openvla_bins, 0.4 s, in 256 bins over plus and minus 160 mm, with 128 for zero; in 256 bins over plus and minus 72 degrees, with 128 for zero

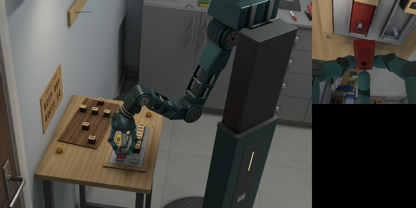R -126 186 1725, -3 98 20, 92 10 -37, 20, tips 0 -22 152, 19 11 152, -10 6 148. Base. Camera 1239, 7 -81 -58

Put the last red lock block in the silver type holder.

157 129 149 126 143 139 8 128 128 128 128 128 128 128 128 128 128 128 128
